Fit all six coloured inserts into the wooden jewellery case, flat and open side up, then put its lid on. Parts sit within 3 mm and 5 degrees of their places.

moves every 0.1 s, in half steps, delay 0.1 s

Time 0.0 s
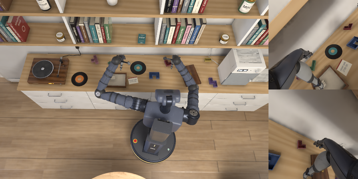C565 R602903508500600500525500597096t515488623i521606624m504606625r487607622l472604602e643901438 L481882493500600500475500403096t515512623i521394624m504394625r487393622l472396602e435881419

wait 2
Li501500500r500511501l500502501
Li502500500m501500500r500542494l502524507
Lm502500500r502564467l506554496
Li502500500r503552448l507561468
Lr502524456l504538454
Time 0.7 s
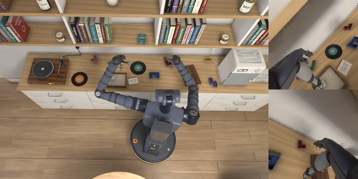C565 R602903508500600500525500597096t515488623i521606624m504606625r487607622l472604602e643901438 L481882493500600500475500403096t515512623i523395624m505394625r488436614l474422609e435881419

Ll502512463
Lr500500495l500500483
Lr500499495l501500495
Lr500499496
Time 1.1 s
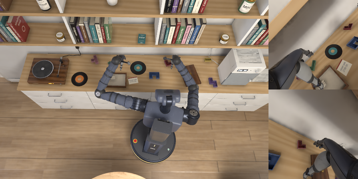C565 R602903508500600500525500597096t515488623i521606624m504606625r487607622l472604602e643901438 L481882493500600500475500403096t515512623i524395624m506394625r490460570l478461561e435881419

Ri501500500r500489501l500498501 Ll500500499
Ri502500500m501500500r500458494l502476507 Ll500500499
Rm502500500r502436467l506446496
Rr503449447l507439468
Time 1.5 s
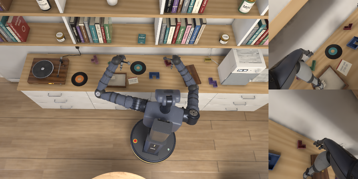C565 R602903508500600500525500597096t515488623i522605624m504606625r487578620l473590608e643901438 L481882493500600500475500403096t515512623i524395624m506394625r490460566l478461560e435881419

Ri501500500r502476456l504462454
Rl502488463
Rl500500483
Rr500501495l501500494
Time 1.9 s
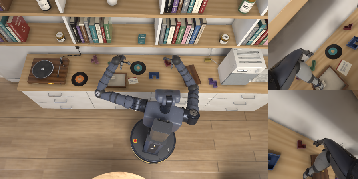C565 R602903508500600500525500597096t515488623i524605624m506606625r490539571l478539563e643901438 L481882493500600500475500403096t515512623i524395624m506394625r490460566l479461560e435881419

Rr500500498
R500502500r500500498e500498497 Le504508505
Rr500500499e503496495 L500502500e507514508
Re505492493 Le508516509
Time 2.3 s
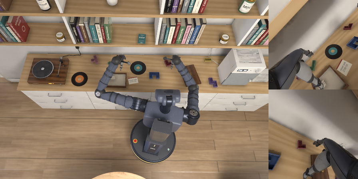C565 R602903508500600500525500597096t515488623i524605624m506606625r490540568l479539560e643901438 L481882493500600500475500403096t515512623i524395624m506394625r490460566l479461560e436883420

Re503490492 Le509514508
Rr500500499e504488489 Le511512504
Re505486488 Le511508501
Re505484488 Le511506498
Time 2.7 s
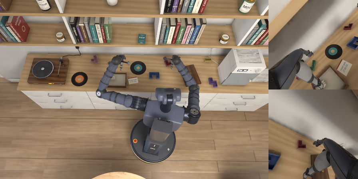C565 R602903508500600500525500597096t515488623i524605624m506606625r490540567l479539559e643899437 L481883493500600500475500403096t515512623i524395624m506394625r490460566l479461560e437885421

Re505484488 Le510502496
Re504484489 Le510500494
Re504486489 Le508498493
R500498500e502486490 L502498499e506496492
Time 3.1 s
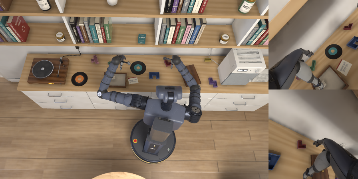C565 R602903508500600500525500597096t515488623i524605624m506606625r490540566l479539559e645894434 L481883493500600500475500403096t515512623i524395624m506394625r490460566l479461560e440885419

Re502488493 Le505496493
Re503492495 L500498500e505496496
Le502500496
hold
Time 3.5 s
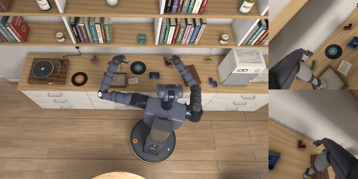C565 R602903508500600500525500597096t515488623i524605624m506606625r490540566l479539559e645893432 L482883493500600500475500403096t515512623i524395624m506394625r490460566l479461560e441885419

hold
hold
hold
R514506498t500507501i500490501m500493500e517498495
R529518496t500512501i500485501m500488500e531504486
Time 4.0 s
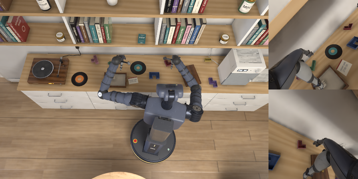C565 R602903508500600500525500597096t515488623i524605624m506606625r490540566l479539559e646892432 L481883493500600500475500403096t515512623i524395624m506394625r490460566l479461560e441885418

R552534492500498500500t500512501i500486500m500488500
R570546489t500513500i500489500m500488500
R581552490500498500500t500512500i500488500m500488500
R583554489t500513500i500487500m500488500
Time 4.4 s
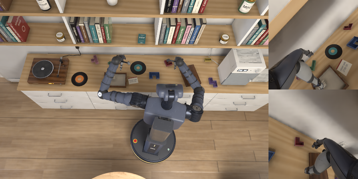C565 R614911506500600500524500597070t515504624i524587625m506591625r490540566l479539559e657897424 L481882493500600500475500403096t515512623i524395624m506394625r490460566l479461560e441885418

R587554487500496500500t500512500i500488500m500488500
R587552487t500511500i500488500m500488500
R589550489501496502500t500510500i500488500m501488500
R590548488t500509500i500488500m501488500e549506447
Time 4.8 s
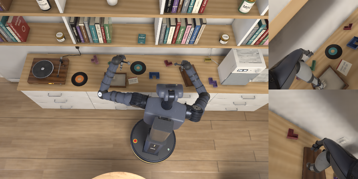C565 R633923504500600500521500598040t515518624i524571626m506575625r490540566l479539559e668902412 L481882493500600500475500403096t515512623i524395624m506394625r490460566l479461560e441885418

R592546486500496500500t500510500i500494500m500488500e547500451
R593540488500496500500t500510500i500495500m500495500e541498453
R594526487500496500500t500506500i500497500m500494500e540492457
R599510485500494500500t500504500
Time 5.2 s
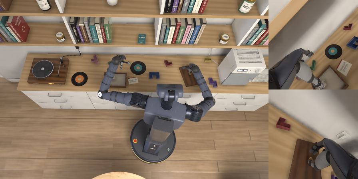C565 R651931501500600500519500598020t515528625i524562626m506563626r490540566l479539559e675901404 L482882493500600500475500403096t515512623i524395624m506394625r490460566l479461560e441885418

R602504486500494500500t500503499i500497499m500497499
R602500486500494500500t501513496i499493498m499494497r500501498l500501498
R602500486500492500500t500502500i500501500m499500500r500501500l500500501
R602498486500492500500i500502501m500501501l500500501
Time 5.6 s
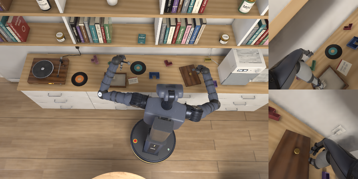C565 R676933498500600500513500599004t516538623i523556624m506558624r490540565l479539558e685896395 L482882493500600500475500403096t515512623i524395624m506394625r490460566l479461560e441885419

R600498484500490500500r500500501
R600500484500490500500
R599512485502488499500
R592524486502488499500
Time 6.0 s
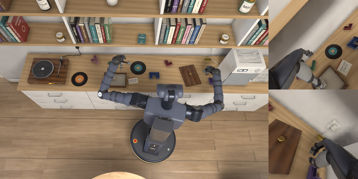C565 R698933495500600500506500600011t515534624i524560626m506560625r490541566l479539560e689892393 L482882493500600500475500403096t515512623i524395624m506394625r490460566l479461560e441885419

R565540489500490500500
R536550492500494500500
R514542495
R503524500
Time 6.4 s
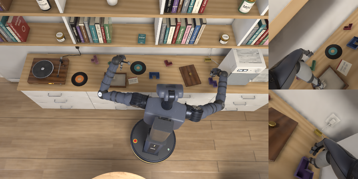C565 R710942493500600500499500600011t515534624i524560626m506560625r490541566l479539560e688893394 L482882493500600500475500403096t515512623i524395624m506394625r490460566l479461560e441885419

hold
R500502500
hold
hold
R500514500500498500500
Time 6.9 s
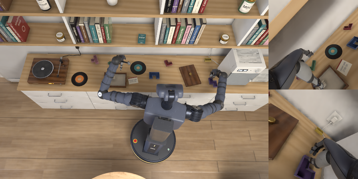C565 R710944493500600500499500600011t515534624i524560626m506560625r490541566l479539560e687894394 L482882493500600500475500403096t515512623i524395624m506394625r490460566l479461560e441885419

R498526501
R498530501
R498526501
R499520498
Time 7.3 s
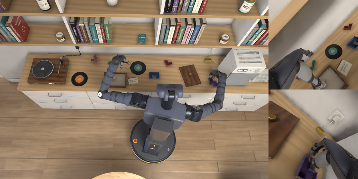C565 R710948493500600500499500600011t515534624i524560626m506560625r490541566l479539560e686895395 L482882493500600500475500403096t515512623i524395624m506394625r490460566l479461560e441885419

R499514498
R500508500
hold
hold
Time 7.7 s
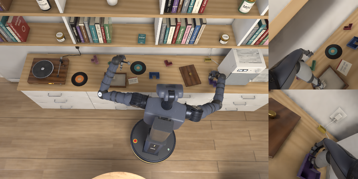C565 R710952493500600500499500600011t515534624i524560626m506560625r490541566l479539560e685896396 L482882493500600500475500403096t515512623i524395624m506394625r490460566l479461560e441885419

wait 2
Rt500504500i500495500m500496500
Rt500505500i500494500m500495500
Rt500505500i500494500m500495500
Rt500505500i500494500m500495500
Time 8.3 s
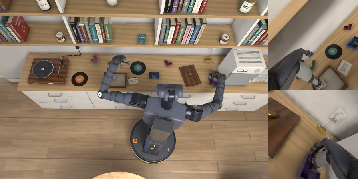C565 R710952493500600500499500600003t515537624i524555626m506556625r490541566l479539560e685896396 L482882493500600500475500403096t515512623i524395624m506394625r490460566l479461560e441885419

Rt500505500i500497500m500495500
Rt500505498i499496498m500498499r500500499l500500499
R502500499t501511496i498494497m499496497r500500497l500500497
R502492499t502517493i498494497m499494496l501500497
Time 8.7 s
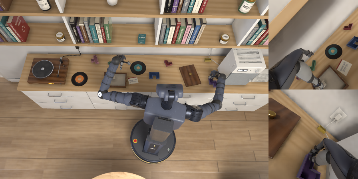C565 R710952493500600500499500600000t515538625i523551626m506553626r490540566l478539559e685896396 L481882493500600500475500403096t515512623i524395624m506394625r490460566l479461560e441885419

R500478500i499496497r500500497
R500454500t503519493i499494497m500492496r500500497l501501497
R500436500
R500432500i498491497r500500497
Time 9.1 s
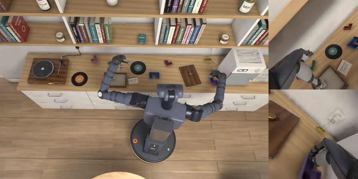C565 R710947493500600500499500600000t515540624i524552626m506554625r490540563l479539556e686894395 L482882493500600500475500403096t515512623i524395624m506394625r490460566l479461560e441885419

R500442500t502517494r500500497l500500498e516474494
R500464500500500500500
Rr500501497l500501498
hold
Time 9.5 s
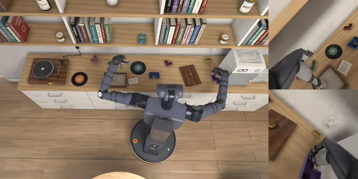C565 R710935493500600500499500600000t515540624i524552626m507553625r490540559l479540553e689890394 L481882493500600500475500403096t515512623i524395624m506394625r490460566l479461560e441885418

hold
R494496490t503517493r500501498l500501499 L500514500t500492501i500511501m500508500
R488494474 L499532498t500488501i500515501m500512500
R479494452 L499558498t500488501i500513500m500512500
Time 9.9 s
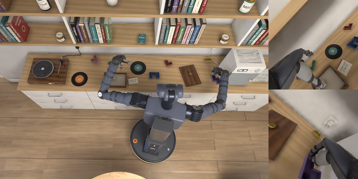C565 R709934492500600500499500600000t515540624i524552626m507553625r490542557l478541552e691890390 L481885493500600500475500403093t515508624i524401626m506398625r490460566l479461560e442887417

R470494436r499501499 L500578500t500488500i500511500m500512500
R464494425 L502590499t500487500i500512500m500512500
R463492421 L502594499t500487500i500513500m500512500
R463490421 L500592500t500488500i500512500m500512500
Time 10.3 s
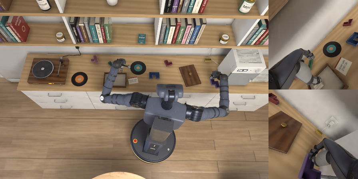C565 R703933478501600500499500600000t515540624i524552626m507553625r490543556l478542551e696888372 L482902493500600500475500403061t515492624i524418625m506414625r490460566l479461560e447900410

R464488422 L500584500t500489500i500512500m500512500
R464488425 L499564498t500490500i500512500m500512500
R468488433 L499540498t500491500i500512500m500512500
R477490449 L500518500t500490500i500506500m500512500
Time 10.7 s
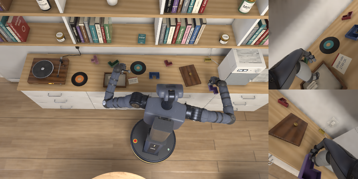C565 R695931461501600500499500600000t515540624i524552626m507553625r490543556l478542551e701877356 L481918493500600500475500403033t515479624i524433626m506429625r490460566l479461560e450906403

R485494468 Lt500490500i500505500m500505500
R492498485 Lt500496500i500503500m500505500
Lt500496500
Lt500497499i499503499m500503499
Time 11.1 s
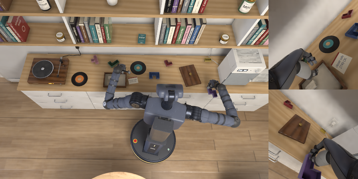C565 R692930455500600500499500600000t515540624i524552626m507553625r490543556l478542551e702872352 L481920493500600500475500403016t515470625i524439626m506438626r490460566l479461560e450906403

Lt501487496i499507498m500506497r500500498l500499498
Lt500497499i500501499m500502499r500500499l501500500 B500500499
Lt501491498i499504499m500504499r500500498l500500499 B502500491
Lt501488496i499505498m500506498r500500497l500500497 B506500477
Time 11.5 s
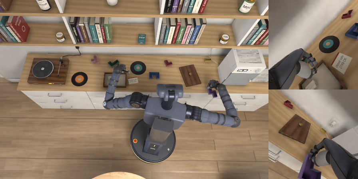C565 R692930455500600500499500600000t515540624i524552626m507553625r490543556l478542551e701872351 L482919493500600500475500403004t516462622i523444624m506442624r490460565l479461559e450906404

R503500500 L503500500t501487495i499506498l501500497 B511500461
R504502499 L505500503t499509503i501494502m500495502r500500502l500500502 B514499448
Li501494502r500500502l501501502 B516499437
Lr500500502l500500502 B518499432
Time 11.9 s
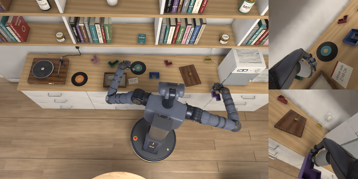C565 R705930442500600500512500599000t515540624i524552626m507553625r490543556l478542551e700872336 L502919508500600500463500407000t515459622i523444624m506444624r490460564l479461558e460906426

Lr500500501l500500501 B519499431
B518499433
B516499440
B513499451
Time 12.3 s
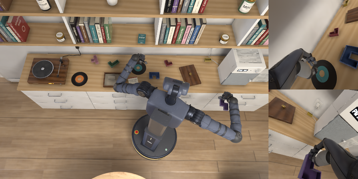C565 R721930418500600500532500595000t515540624i524552626m507553625r490543556l478542551e695871316 L536920525500600500444500417011t515466624i524440625m506440625r490460566l478461559e478906453

B510500464
B506500480
R498498501 L497500500 B502500492
R497498503 L494500500 B500500491
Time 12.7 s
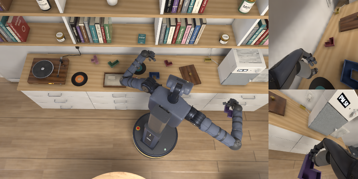C565 R727930407500600500540500591000t515540624i524552626m507553625r490543556l478542551e693872309 L553919530500600500437500422011t515466624i524440625m506440625r490460566l478461559e486906461

Rt504517494m499492497 B500500480
R502500499 L502500499 B500500468
B501500457
R502500499 L504498499 B501500448
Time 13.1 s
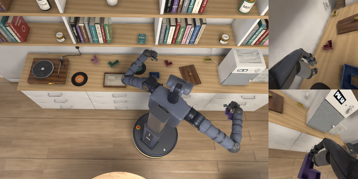C565 R729930396500600500547500588000t516539625i524552626m507553626r490543556l478542551e687872299 L563920531500600500432500427011t515467625i524440625m506440625r490460566l478461559e494906468

R499498498 B501500440
B501500433
R500500497 L500500500 B501500428
B502500424
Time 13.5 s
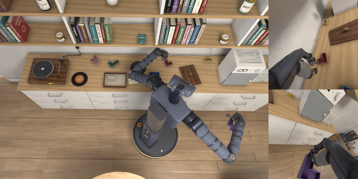C565 R730929366500600500563500578000t516539625i524552626m507553626r490543556l478542551e669871277 L593919529500600500419500441011t515467624i524440625m506440625r490460566l478461559e515906482

B502500422
B501500422
B501500424
B502500428
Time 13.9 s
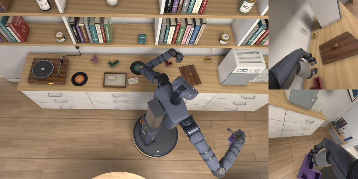C565 R724930328500600500579500561000t516539625i524552626m507553626r490543556l478542551e644871257 L630920520500600500408500462011t515467624i524440625m506440625r490460566l478461559e542906493

B502500433
B501500439
B501500447
B501500457
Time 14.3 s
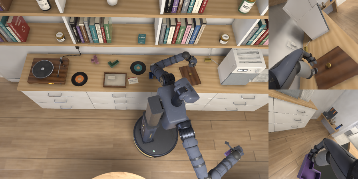C565 R714930302500600500589500546000t516539625i524552626m507553626r490543556l478542551e626871248 L655920508500600500402500479011t515466624i524440625m506440625r490460566l478461559e560906496

L498500501 B501500467
R500500503 L498500501 B500500478
R501498504 L498500501 B500500490
R501498504 L497500503
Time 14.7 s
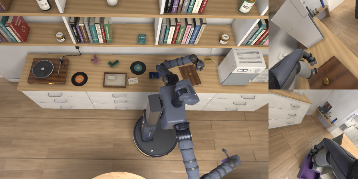C565 R705930287500600500593500536000t516539625i524552626m507553626r490543556l478542551e612872243 L669919498500600500401500490011t515467624i524440625m506440625r490460566l478461559e574906497

hold
hold
hold
hold
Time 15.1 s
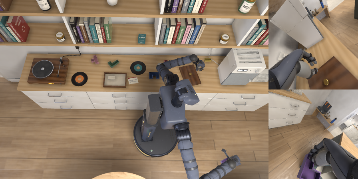C565 R706930288500600500593500536000t516539625i524552626m507553626r490543556l478542551e612872243 L669919498500600500401500490011t515467624i524440625m506440625r490460566l478461559e573906496

L509496511500494500500
L520494523499488498500
L534494539499478496500
L545496551498470494500
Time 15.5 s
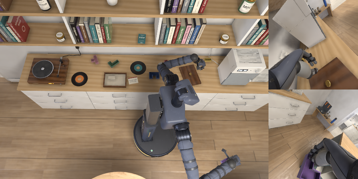C565 R706929288500600500593500536000t516539625i524552626m507553626r490543556l478542551e613872243 L673918503501600499402501480011t515467625i524440625m506440625r490460566l478461559e577906498

L547498557498464494500
L546498558499462493500
L544498557502464493500
L542500554500464494500
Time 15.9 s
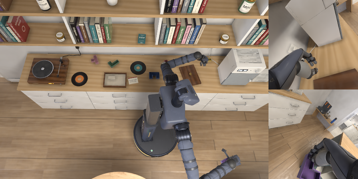C565 R706929288500600500593500536000t516539625i524552626m507553626r490543556l478542551e613872243 L683918516506600499411505455011t515467625i524440625m506440625r490460566l478461559e586905498

L539500554500462494500
L538500552501462492500
L533500550502462493500
L532500549502462493500
